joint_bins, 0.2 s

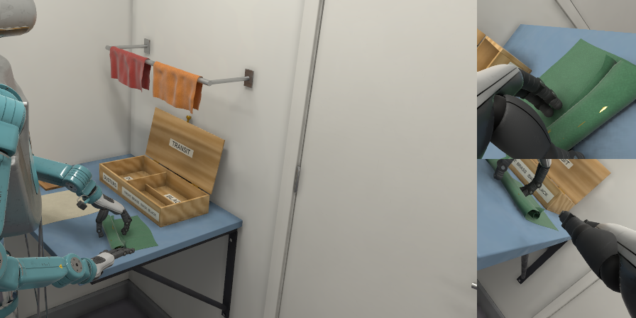R joints -21 37 -30 103 -23 -4 42, 297 -174 801, 34 22 -92, 77 50 40, 30, tips 55 104 74, 26 143 97, 4 154 102. L joints 11 17 -52 99 -12 -67 53, 378 64 817, 0 0 -100, -100 9 0, 59, tips 15 -10 124, 21 -84 126, 4 -84 125. Torso joints 425. Base. Camera -52 -1382 1675, 49 80 -36, 87 -49 9

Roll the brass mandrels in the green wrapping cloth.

128 128 128 128 128 128 128 79 128 128 128 128 128 128 128 128 128 128 128 128 128 128 128 128 147 128 125 128 128 130 128 128 131 128 128 128 128 128
